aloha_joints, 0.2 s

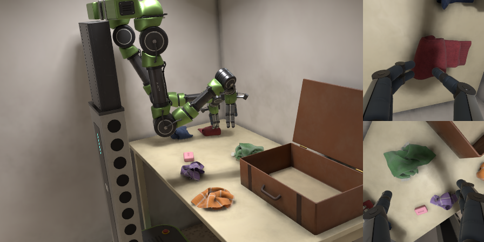R joints 17 -5 132 37 -100 130, 436 -257 252, 7 0 -100, -67 -74 -5, 126, tips 0 -75 146, 12 74 147, -12 74 147. L joints -15 17 72 -48 -93 -86, 569 190 71, 2 14 -99, 18 97 14, 34, tips 0 26 145, 12 -25 146, -12 -25 146. Torso joints 711. Base. Camera -457 -1692 815, 38 87 -31, 90 -42 -9
[-0.270, 0.294, 1.264, -0.836, -1.627, -1.500, 0.27, 0.000, 0.026, 0.145, 0.012, -0.025, 0.146, -0.012, -0.025, 0.146, 0.295, -0.080, 2.296, 0.652, -1.750, 2.277, 1.00, 0.000, -0.075, 0.146, 0.012, 0.074, 0.147, -0.012, 0.074, 0.147, 0.711, 0.000, 0.000, 0.000]

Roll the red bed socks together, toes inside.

[-0.303, 0.295, 1.181, -0.886, -1.561, -1.454, 0.27, 0.000, 0.026, 0.145, 0.012, -0.025, 0.146, -0.012, -0.026, 0.146, 0.294, -0.080, 2.295, 0.652, -1.750, 2.277, 1.00, 0.000, -0.075, 0.145, 0.012, 0.073, 0.147, -0.012, 0.074, 0.147, 0.711, 0.000, 0.000, 0.000]
